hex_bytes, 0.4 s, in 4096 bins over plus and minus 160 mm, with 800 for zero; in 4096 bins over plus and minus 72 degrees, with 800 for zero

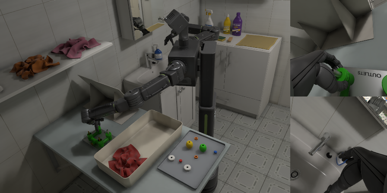R 124 831 2037, 0 100 0, -74 0 68, 81, tips 13 -10 103, 18 89 104, 3 90 105, -11 90 102, -24 88 86. L -420 983 1166, 1 100 0, 7 0 -100, 30, tips 13 -17 104, 20 -60 105, 5 -61 105, -9 -36 47, -19 -35 43. Base. Camera 1038, -6 55 83, 99 11 0

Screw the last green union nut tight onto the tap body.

8018058028008008000008008008008008008008008008008008008008008008007EC8097F97E97F35028DD8028C681F80F79480F8017A480F8008008008008008008017FF7FF
